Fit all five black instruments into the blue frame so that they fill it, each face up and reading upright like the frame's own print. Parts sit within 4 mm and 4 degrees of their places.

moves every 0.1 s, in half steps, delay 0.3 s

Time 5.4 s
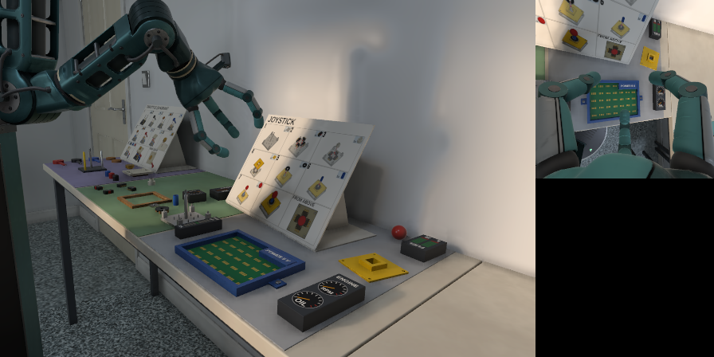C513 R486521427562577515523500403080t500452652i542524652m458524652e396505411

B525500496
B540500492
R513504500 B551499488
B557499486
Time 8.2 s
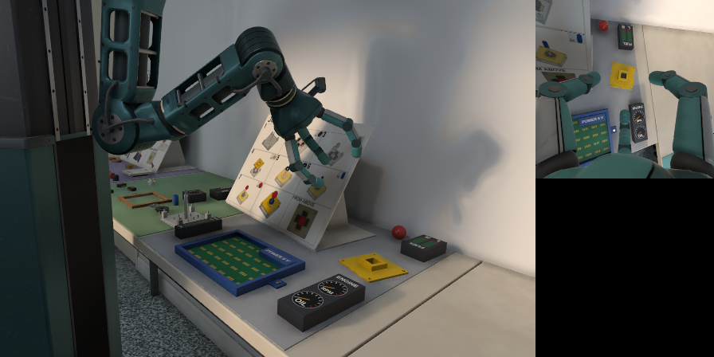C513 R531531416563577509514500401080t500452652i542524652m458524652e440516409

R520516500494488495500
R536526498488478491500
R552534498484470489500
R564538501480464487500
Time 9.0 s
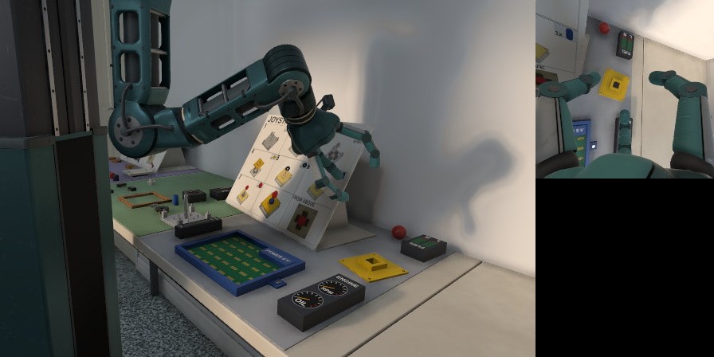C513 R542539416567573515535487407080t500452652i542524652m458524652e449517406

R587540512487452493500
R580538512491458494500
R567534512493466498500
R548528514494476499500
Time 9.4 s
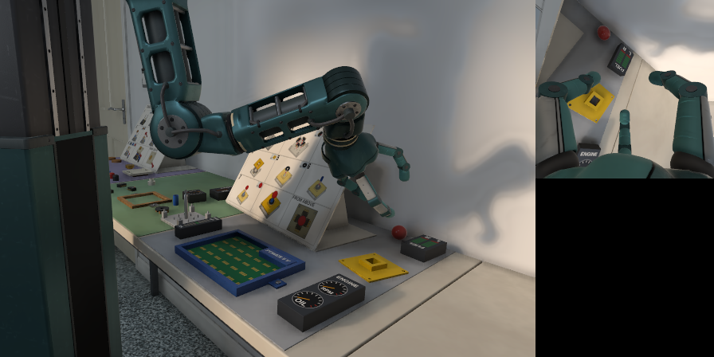C513 R560547418567569528561470426080t500452652i542524652m458524652e469516402

R531520511496484498500
R516512508497490500500
hold
hold
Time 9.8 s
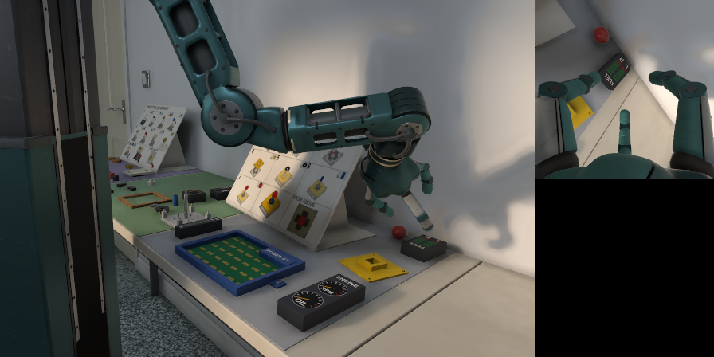C513 R574554421560569540577465446080t500452652i542524652m458524652e488510399

hold
hold
R509506508
R519512518
R526520528
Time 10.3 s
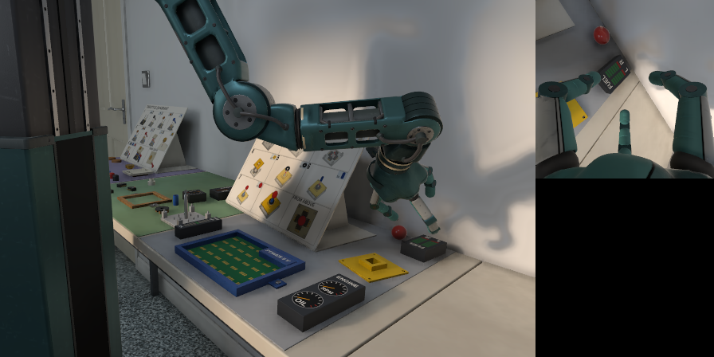C513 R576556422558570542579464450080t500452652i542524652m458524652e492508399

R531526531
R533530530
R532534529
R524542522
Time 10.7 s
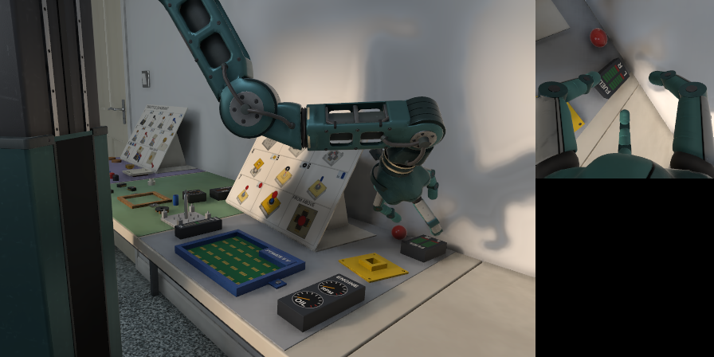C513 R580558425558570542579464450080t500452652i542524652m458524652e495506400

R517546515
R509538506
R504526502
R500514500
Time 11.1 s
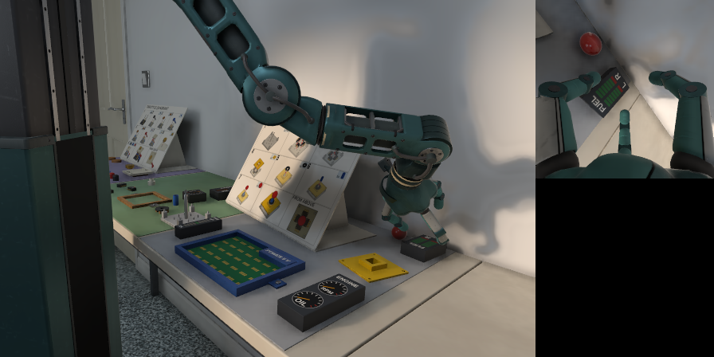C513 R586566431558570542579464450080t500452652i542524652m458524652e503501402

hold
R498500501500502500500
hold
R500500500500500500500
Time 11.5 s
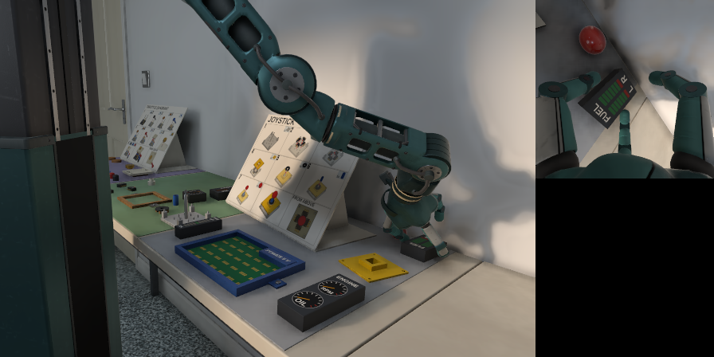C513 R588572432558570542579464450080t500452652i542524652m458524652e508497402

hold
hold
hold
Rt500503500i498499500m502499500
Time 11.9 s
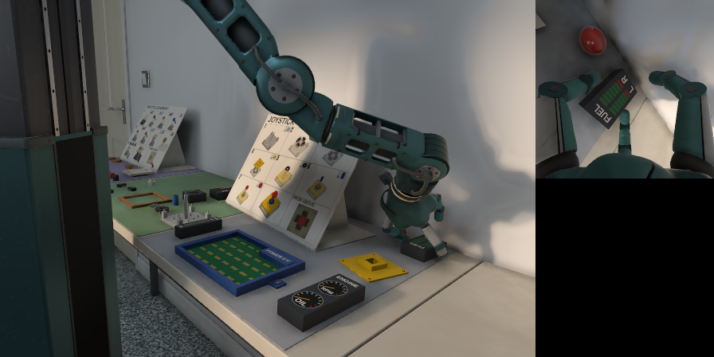C513 R587572432558570542579464450080t500452652i542524652m458524652e508498402

Rt500508500i493496500m507496500
Rt500512500i490494500m510494500
Rt500511500i490494500m510494500
Rt500511500i490494500m510494500
Rt500501499i499499499m503498499
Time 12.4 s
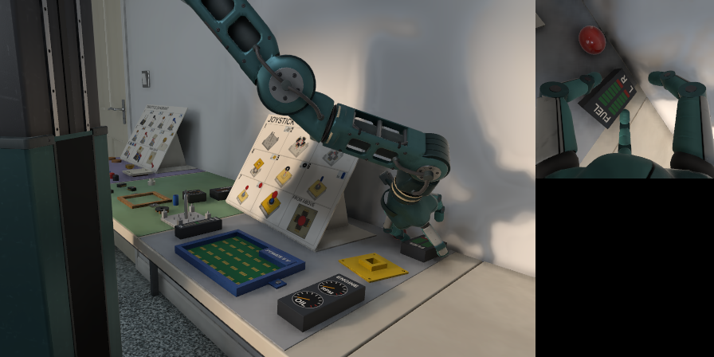C513 R587572432558570542579464450075t500455652i540523652m460523652e508498402

Rt500504498i497498498m507496497
Rt500507497i495497497m511494496
Ri495497498
R500492500t500509498i495497499m511494497
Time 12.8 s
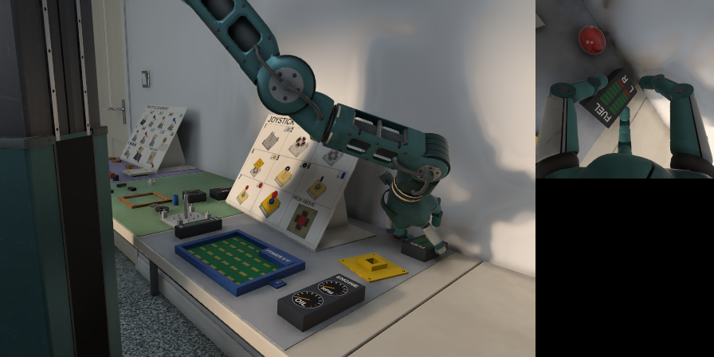C513 R588572432558569542579464450058t500462653i529517652m465520653e508498402

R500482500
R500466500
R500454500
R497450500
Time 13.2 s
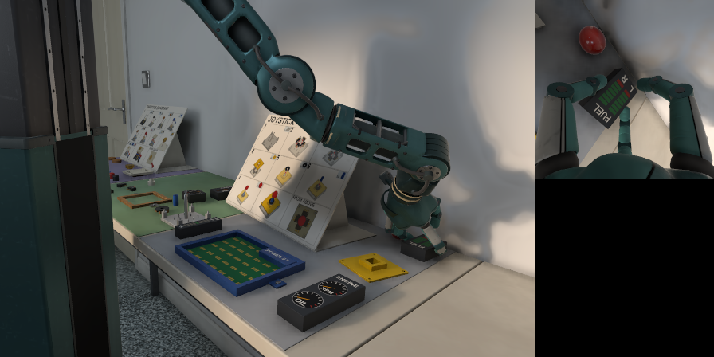C513 R587571432558570542579464450054t500462652i525514650m466519652e507498402

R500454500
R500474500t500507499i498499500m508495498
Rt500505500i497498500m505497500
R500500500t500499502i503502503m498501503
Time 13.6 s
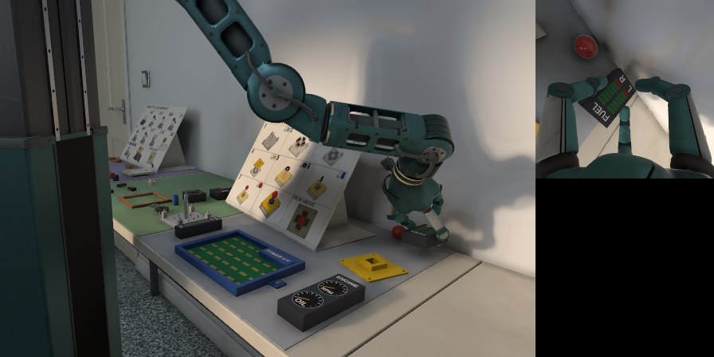C513 R587563432558570542579464450046t500466651i523513650m471517651e503501403

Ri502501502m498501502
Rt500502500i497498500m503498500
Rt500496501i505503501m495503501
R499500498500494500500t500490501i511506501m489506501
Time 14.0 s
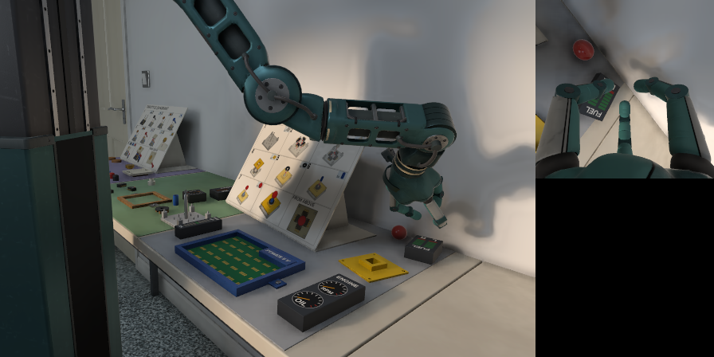C513 R587559432558570542579464450035t500473651i522513650m478513650e503502403

R499500498500488500500t500484501i516509501m484509501
R499498496500482500500t500484500i515509500m485509500
R498500494500478500500t500490500m490506500
R500500493500476500500
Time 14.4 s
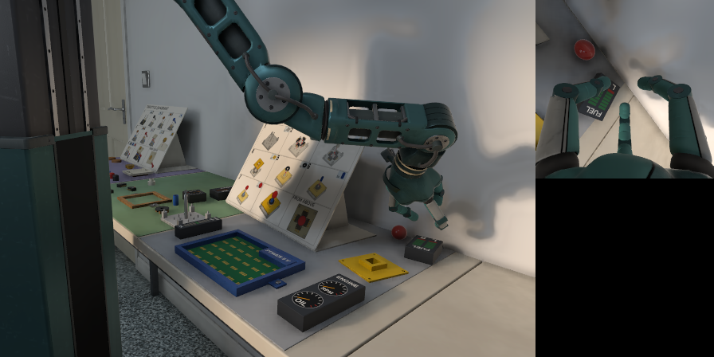C513 R587559432557570544580464452052t500465653i529517652m471517652e503501402

R499500496500478500500
R500498497500482500500
R499500498500488500500
hold
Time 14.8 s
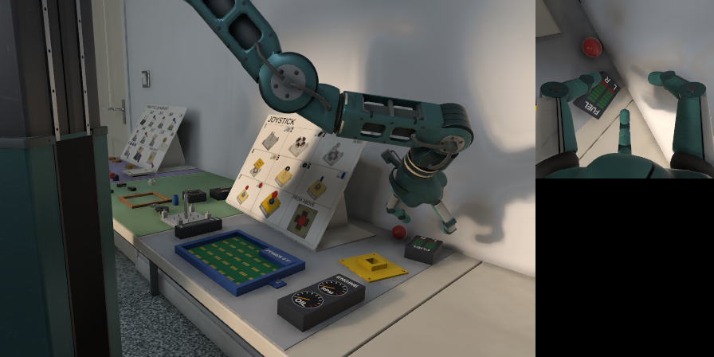C513 R587559431550569552587464465079t500452653i541524652m459524652e509497401

R499500498
hold
hold
hold
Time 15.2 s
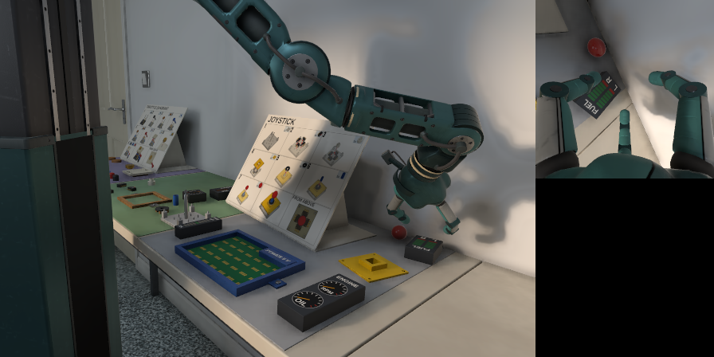C513 R586559431546569556589464472079t500452653i542524652m458524652e513493400

R500510500e503508500
R500526500e503524500
R500540500e504534499
R500546500e506536501
R503540500e503536500
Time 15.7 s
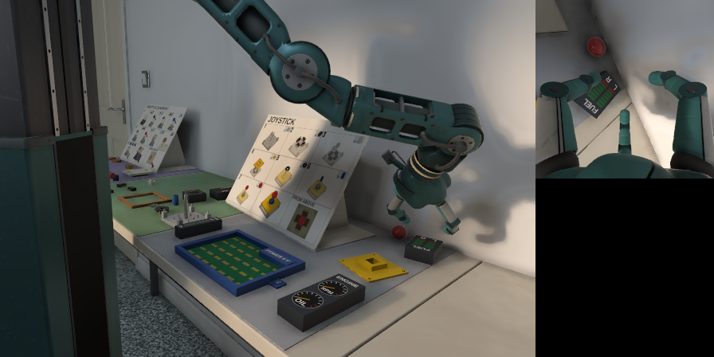C513 R586560431546569556589464472079t500452653i542524652m458524652e513493400

R500524500e498538501
Re496524498
hold
R500500500
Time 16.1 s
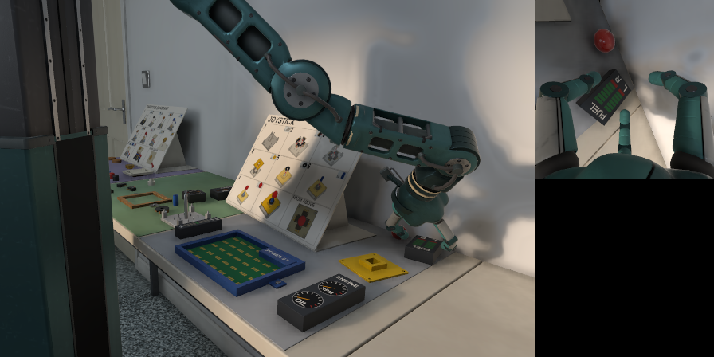C513 R587569431546569556589464472079t500452653i542524652m458524652e514501399

hold
hold
R501508502498500501500
R501514502
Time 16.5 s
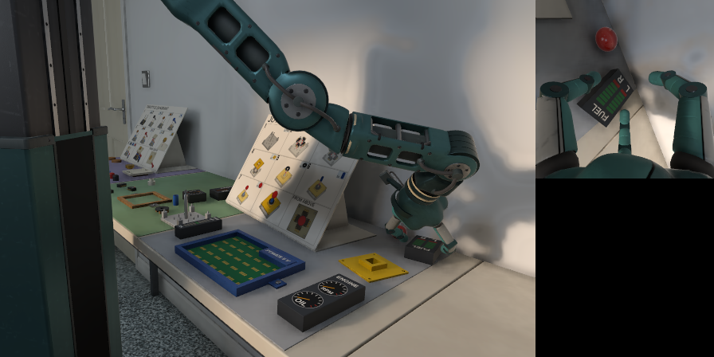C513 R586570431546569556589464471079t500452653i542524652m458524652e513504400

hold
hold
hold
R499504498
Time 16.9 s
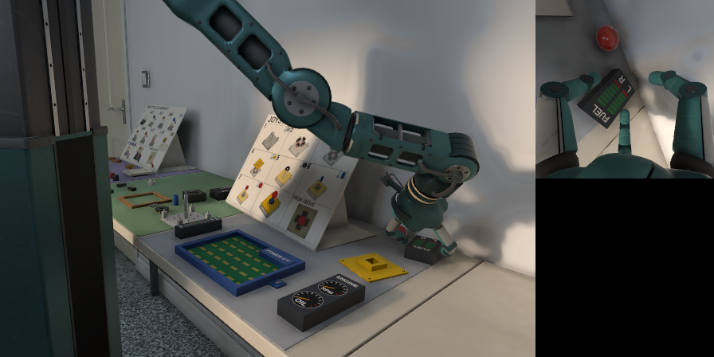C513 R587571431546570555589464472079t500452653i542524652m458524652e514502400

R499506498t500503500i498499500m502499500
R499506498t500509500i493496500m507496500
Rt500512500i490494500m510494500
Rt500512500i490494500m510494500
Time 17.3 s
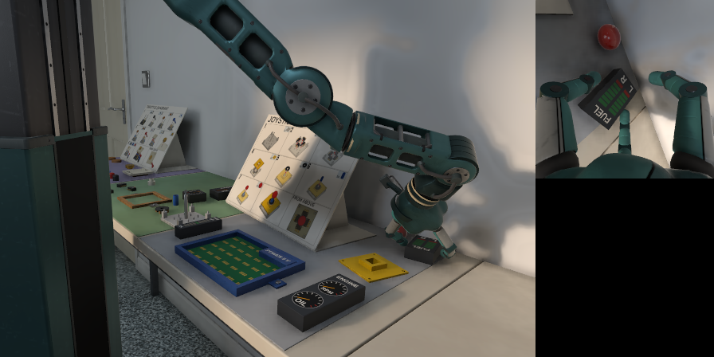C513 R586572431546570555589464472079t500452653i542524652m458524652e514502400

Ri490494500m510494500
Rt500503499i499499500m503498499
Rt500506498i497498499m508496498
Rt500509497i495497498m511494497
